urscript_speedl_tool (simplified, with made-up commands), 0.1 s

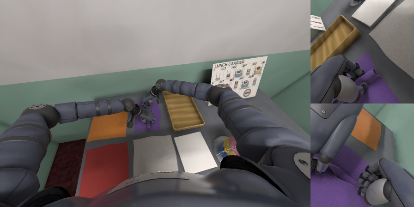R -55 642 436, 6 100 0, -100 6 -3, 0, tips 16 46 121, 21 60 124, 4 59 124, -12 57 122, -28 59 109. L -50 642 295, -6 100 0, -100 -6 -3, 0, tips 15 -44 121, 21 -57 124, 4 -58 124, -12 -55 122, -28 -57 110. Base. Head -9 54. Camera 656, 0 81 58, 100 0 0

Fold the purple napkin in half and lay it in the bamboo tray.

right: speedl(in_tool([-0.001, 0.002, -0.009, 0.00, 0.00, 0.00]), a=5)
right: rq_move(255)
right: set_thumb([0.000, 0.000, 0.000])
right: set_index([0.000, 0.000, 0.000])
right: set_middle([0.000, 0.000, 0.000])
right: set_ring([0.000, 0.000, 0.000])
right: set_little([0.000, 0.000, 0.000])
left: speedl(in_tool([0.000, -0.001, -0.005, 0.00, 0.00, 0.00]), a=5)
left: rq_move(254)
left: set_thumb([0.000, 0.000, 0.000])
left: set_index([0.000, 0.000, 0.000])
left: set_middle([0.000, 0.000, 0.000])
left: set_ring([0.000, 0.000, 0.000])
left: set_little([0.000, 0.000, 0.000])
set_base([0.000, 0.000, 0.00])
set_head([0.00, 0.00])
